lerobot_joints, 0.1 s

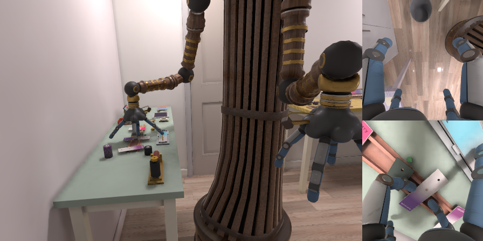R joints -54 -29 59 105 25 -89 -49, 407 -454 19, 0 0 -100, 67 74 0, 49, tips 0 -34 164, 146 0 157, 0 34 164, -145 0 158. L joints 24 4 6 110 0 -114 61, 492 465 147, 0 0 -100, 0 -100 0, 195, tips 0 110 179, 110 0 179, 0 -110 179, -110 0 179. Torso joints 568. Base. Camera 1095 537 445, -71 -65 -27, -67 74 -4
{"right_j1.pos": -54.5, "right_j2.pos": -29.1, "right_j3.pos": 59.4, "right_j4.pos": 105.1, "right_j5.pos": 24.7, "right_j6.pos": -89.4, "right_j7.pos": -49.3, "right_grip.pos": 25, "right_thumb_x.pos": 0.0, "right_thumb_y.pos": -34.4, "right_thumb_z.pos": 164.1, "right_index_x.pos": 145.9, "right_index_y.pos": 0.1, "right_index_z.pos": 157.3, "right_middle_x.pos": -0.2, "right_middle_y.pos": 33.7, "right_middle_z.pos": 163.6, "right_ring_x.pos": -145.5, "right_ring_y.pos": -0.1, "right_ring_z.pos": 157.6, "left_j1.pos": 23.5, "left_j2.pos": 4.1, "left_j3.pos": 5.5, "left_j4.pos": 109.6, "left_j5.pos": -0.4, "left_j6.pos": -113.7, "left_j7.pos": 60.8, "left_grip.pos": 100, "left_thumb_x.pos": 0.0, "left_thumb_y.pos": 109.7, "left_thumb_z.pos": 178.8, "left_index_x.pos": 109.8, "left_index_y.pos": 0.0, "left_index_z.pos": 178.8, "left_middle_x.pos": 0.0, "left_middle_y.pos": -109.8, "left_middle_z.pos": 178.8, "left_ring_x.pos": -109.8, "left_ring_y.pos": 0.0, "left_ring_z.pos": 178.8, "t1.pos": 567.9, "forward.pos": 0.0, "left.pos": 0.0, "turn_left.pos": 0.0}

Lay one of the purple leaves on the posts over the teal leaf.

{"right_j1.pos": -54.4, "right_j2.pos": -28.9, "right_j3.pos": 59.4, "right_j4.pos": 104.6, "right_j5.pos": 24.5, "right_j6.pos": -89.1, "right_j7.pos": -49.1, "right_grip.pos": 22, "right_thumb_x.pos": 0.0, "right_thumb_y.pos": -29.4, "right_thumb_z.pos": 163.1, "right_index_x.pos": 145.2, "right_index_y.pos": 0.0, "right_index_z.pos": 157.6, "right_middle_x.pos": -0.2, "right_middle_y.pos": 29.7, "right_middle_z.pos": 163.6, "right_ring_x.pos": -145.8, "right_ring_y.pos": -0.1, "right_ring_z.pos": 157.4, "left_j1.pos": 23.5, "left_j2.pos": 4.1, "left_j3.pos": 5.5, "left_j4.pos": 109.6, "left_j5.pos": -0.4, "left_j6.pos": -113.7, "left_j7.pos": 60.8, "left_grip.pos": 100, "left_thumb_x.pos": 0.0, "left_thumb_y.pos": 109.7, "left_thumb_z.pos": 178.8, "left_index_x.pos": 109.8, "left_index_y.pos": 0.0, "left_index_z.pos": 178.8, "left_middle_x.pos": 0.0, "left_middle_y.pos": -109.8, "left_middle_z.pos": 178.8, "left_ring_x.pos": -109.8, "left_ring_y.pos": 0.0, "left_ring_z.pos": 178.8, "t1.pos": 567.9, "forward.pos": 0.0, "left.pos": 0.0, "turn_left.pos": 0.0}
